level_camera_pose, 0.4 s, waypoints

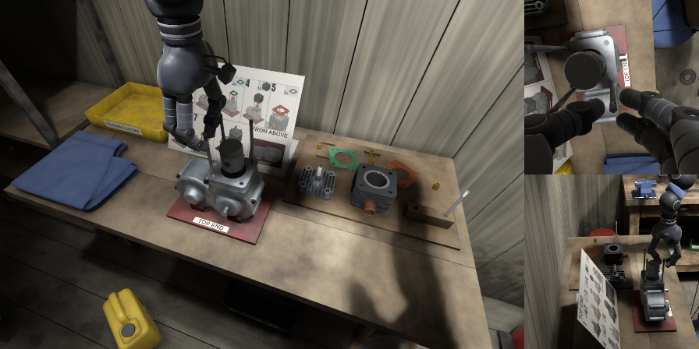R -118 323 406, 0 100 0, -52 0 -85, 14, tips 0 -19 176, 15 18 178, -15 17 178. Base. Camera 606, 0 74 68, 100 0 0
R471581352500600500448500415014t500500500i500500500m500500500 B500500500

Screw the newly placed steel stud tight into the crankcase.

R470581350500600500528500404014
